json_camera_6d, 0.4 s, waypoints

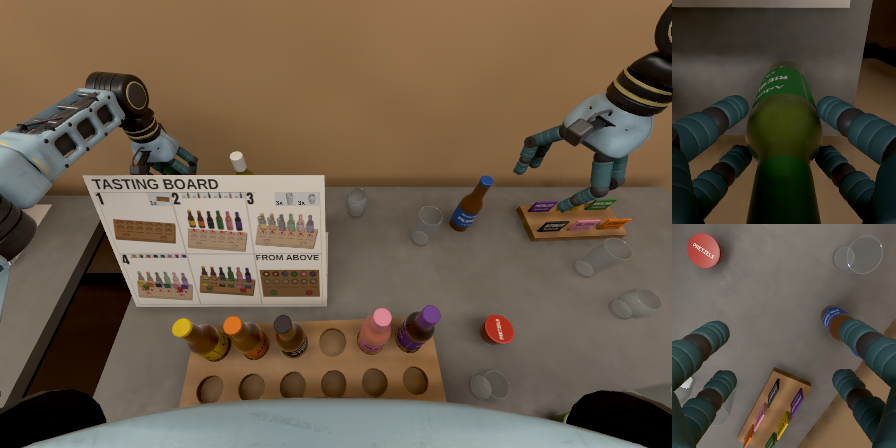R 331 -66 452, -10 58 81, -49 -74 46, 66, tips 18 -41 131, 19 41 131, -19 41 131, -19 -41 131. L -376 -107 696, 0 54 84, -100 0 1, 41, tips 19 27 131, 19 -29 131, -19 -30 131, -19 29 131. Base. Head 0 57. Camera 1470, 0 -54 -84
{"right": {"position": [0.331, -0.066, 0.452], "rotation": [-0.868, 0.347, -0.356, -0.486, -0.740, 0.464], "gripper": 0.066, "thumb": [0.018, -0.041, 0.131], "index": [0.019, 0.041, 0.131], "middle": [-0.019, 0.041, 0.131], "ring": [-0.019, -0.041, 0.131]}, "left": {"position": [-0.376, -0.107, 0.696], "rotation": [-0.004, 0.841, -0.542, -1.000, -0.001, 0.006], "gripper": 0.041, "thumb": [0.019, 0.027, 0.131], "index": [0.019, -0.029, 0.131], "middle": [-0.019, -0.030, 0.131], "ring": [-0.019, 0.029, 0.131]}, "base": [0.000, 0.000, 0.000], "head": [0.002, 0.999]}

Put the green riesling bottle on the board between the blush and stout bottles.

{"right": {"position": [0.331, -0.066, 0.452], "rotation": [-0.868, 0.347, -0.356, -0.486, -0.740, 0.464], "gripper": 0.066, "thumb": [0.018, -0.041, 0.131], "index": [0.019, 0.041, 0.131], "middle": [-0.019, 0.041, 0.131], "ring": [-0.019, -0.041, 0.131]}, "left": {"position": [-0.376, -0.105, 0.698], "rotation": [-0.004, 0.843, -0.539, -1.000, -0.001, 0.005], "gripper": 0.030, "thumb": [0.019, 0.023, 0.131], "index": [0.019, -0.022, 0.130], "middle": [-0.019, -0.022, 0.131], "ring": [-0.019, 0.021, 0.131]}, "base": [0.000, 0.000, 0.000], "head": [0.003, 0.999]}
